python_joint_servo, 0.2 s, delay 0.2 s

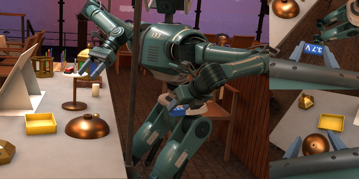R joints 117 -2 -104 105 -117 70 98, 447 133 222, 69 24 -68, 33 -95 0, 72. L joints 82 114 -87 100 -40 96 -102, 232 455 172, 2 -75 -66, -100 -3 1, 51. Torso joints 346. Base. Camera 816 1340 485, -42 -88 -24, -91 41 6
right.servo_j([2.036, -0.027, -1.812, 1.826, -2.039, 1.219, 1.706])
right.gripper.move(0.072)
left.servo_j([1.427, 1.991, -1.525, 1.752, -0.705, 1.671, -1.776])
left.gripper.move(0.051)
torso.move(0.346)
base.move(0.000, 0.000, 0.000)

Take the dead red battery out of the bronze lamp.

right.servo_j([2.169, 0.038, -1.740, 1.847, -1.848, 1.455, 1.825])
left.servo_j([1.428, 1.991, -1.522, 1.752, -0.705, 1.673, -1.774])
left.gripper.move(0.041)
torso.move(0.345)
